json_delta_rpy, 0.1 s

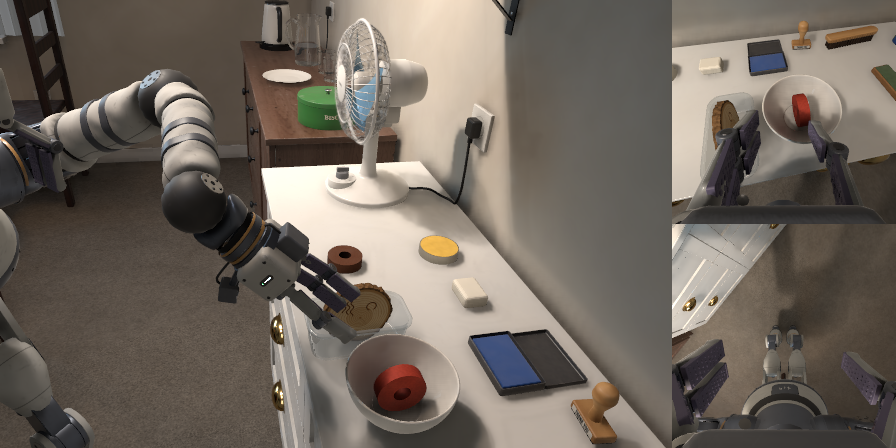R 343 4 1091, 0 0 -100, 0 -100 0, 120. L 652 230 943, 61 42 -67, 56 -83 0, 56. Camera 889 -194 1371, -44 73 -52, 84 54 5

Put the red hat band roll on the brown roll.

{"left": {"position": {"x": 9.1, "y": -4.8, "z": -8.1}, "rotation": {"roll": 0.2, "pitch": -0.5, "yaw": 0.2}}}
